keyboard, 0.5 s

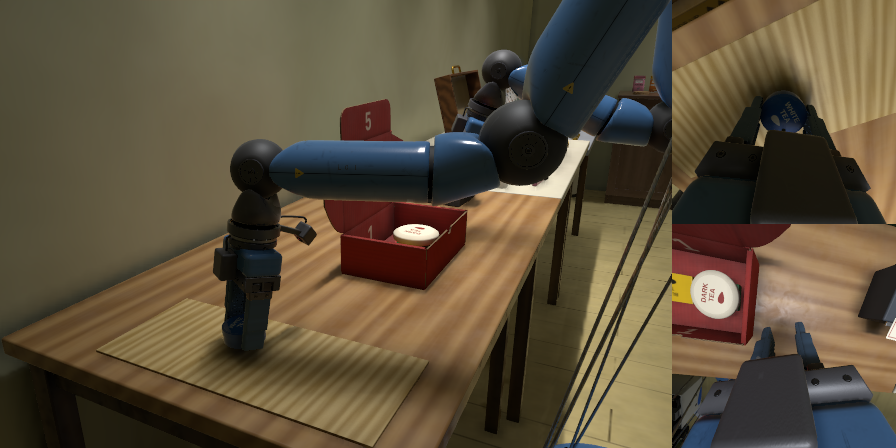R 256 258 1128, -30 94 16, 16 -12 98, 32. L -133 366 657, -15 99 -8, -50 0 87, 59. Base. Camera 396, -1 31 95, 100 2 0

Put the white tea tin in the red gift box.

L> d50 r80 w42 e3 x2
